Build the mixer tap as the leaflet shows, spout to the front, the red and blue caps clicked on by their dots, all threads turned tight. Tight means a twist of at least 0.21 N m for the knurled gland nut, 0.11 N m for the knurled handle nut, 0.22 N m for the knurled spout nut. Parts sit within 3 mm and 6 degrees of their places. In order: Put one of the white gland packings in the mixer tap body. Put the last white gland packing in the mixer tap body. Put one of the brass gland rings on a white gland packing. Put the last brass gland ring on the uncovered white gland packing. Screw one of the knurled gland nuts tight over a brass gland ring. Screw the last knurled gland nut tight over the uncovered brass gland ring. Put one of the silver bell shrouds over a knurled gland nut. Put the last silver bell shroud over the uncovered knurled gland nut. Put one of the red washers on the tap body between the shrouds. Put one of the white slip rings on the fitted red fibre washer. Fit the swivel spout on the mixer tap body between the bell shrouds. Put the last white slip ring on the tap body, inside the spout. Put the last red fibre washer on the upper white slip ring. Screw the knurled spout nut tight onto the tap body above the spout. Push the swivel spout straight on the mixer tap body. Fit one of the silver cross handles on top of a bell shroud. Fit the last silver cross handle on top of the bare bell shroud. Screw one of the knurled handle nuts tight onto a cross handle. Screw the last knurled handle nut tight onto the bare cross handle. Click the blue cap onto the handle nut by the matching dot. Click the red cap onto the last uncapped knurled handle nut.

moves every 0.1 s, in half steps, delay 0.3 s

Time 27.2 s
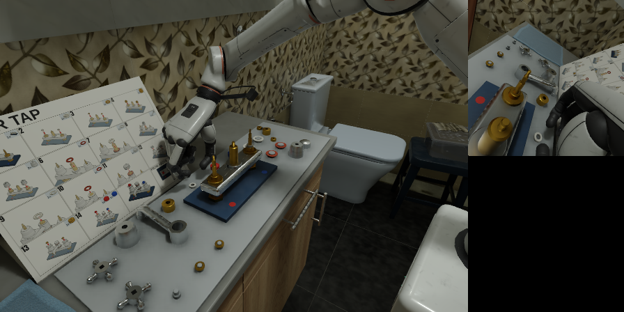C531 R471600394499600497438498422017t524539655i524594656m509561605r486557594l470556584e558494364

R497512495502482499500
hold
hold
hold
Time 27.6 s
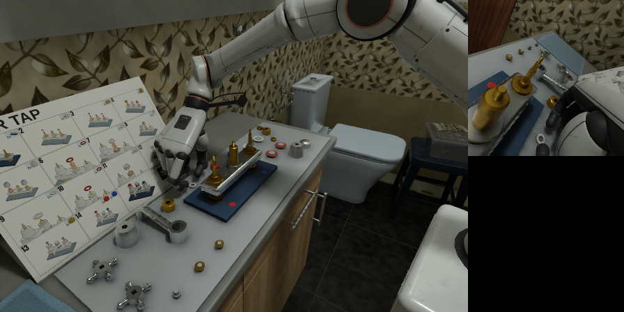C531 R468606392499600500457500410017t524539655i524594656m509561605r486557594l470556584e553501365

R504502500t500504500i500496500
R507508501t500505500i500495500
R507510501
R506506499i500495500
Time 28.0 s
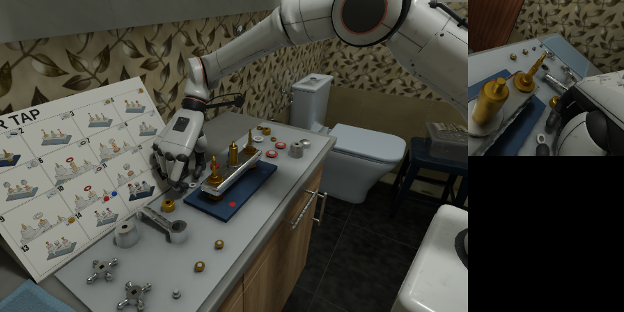C531 R469606392500600500458500409016t524540655i524594657m509561605r486557594l470556584e553502365

R504502498t500501500i501495500
Rt500502500i501495500
Rt500503500i501494500
Rt500503500i500494500
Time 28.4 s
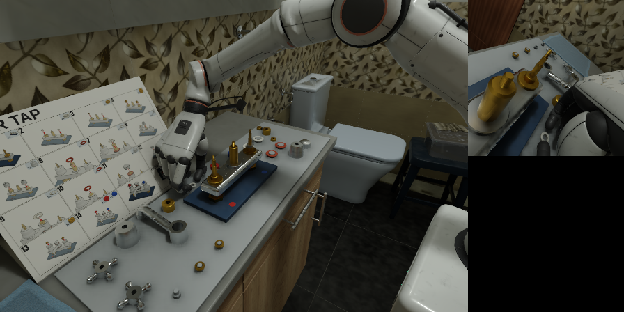C531 R469608392500600500458500409010t524544655i525589657m509561605r486557594l470556584e553502365

Rt500504500i500494500
Rt500504500i500494500
Rt500500499i500497499
Rt501501498i501497498m500501499r500500499
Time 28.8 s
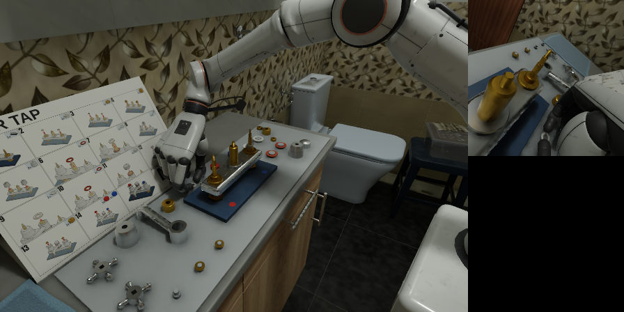C531 R469608392500600500458500409003t524548655i526582657m509561605r486557594l470556584e553502365

Rt501503498i501496497m500500496r500500496l500500496
Rt501504498m500500495l501500496
Rt500505498i500496498m500500495r500500496l501501496
R503492501m500500495r500500496l501501496
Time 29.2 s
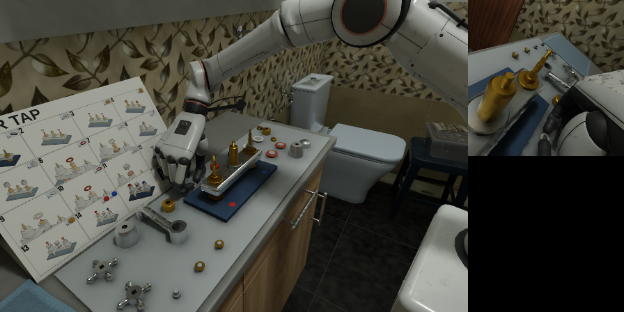C531 R469608392500600500458500409003t525547655i526580657m509562604r486557593l470556583e553502365

R504482500500502500500m500500496r500500496
R509468495501516502500m500500496r500501496l500501497
R514456488501530502500m500500496r500501496l500501497
R521442485498538501500
